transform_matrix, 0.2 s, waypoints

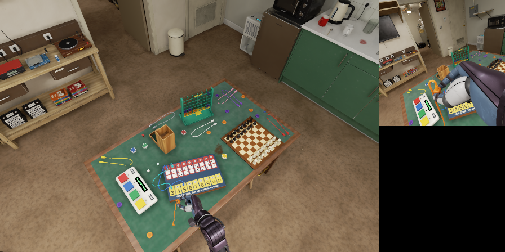R 475 -358 562, 44 69 -57, 84 -54 0, 1, tips 13 29 104, 13 49 106, 5 37 55, -9 35 49, -18 35 44. Base. Camera 212 -307 1472, 55 -19 -81, -32 -95 0
matrix: 0.308 0.841 0.445 0.475 0.483 -0.541 0.688 -0.358 0.820 0.003 -0.573 0.562; gripper: 0.001; thumb: 0.013 0.029 0.104; index: 0.013 0.049 0.106; middle: 0.005 0.037 0.055; ring: -0.009 0.035 0.049; little: -0.018 0.035 0.044
base: 0.000 0.000 0.000

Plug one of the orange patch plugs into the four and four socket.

matrix: 0.307 0.841 0.445 0.475 0.484 -0.540 0.688 -0.356 0.819 0.004 -0.573 0.563; gripper: 0.000; thumb: 0.014 0.036 0.102; index: 0.015 0.042 0.103; little: -0.018 0.035 0.045
base: 0.012 -0.048 -0.003
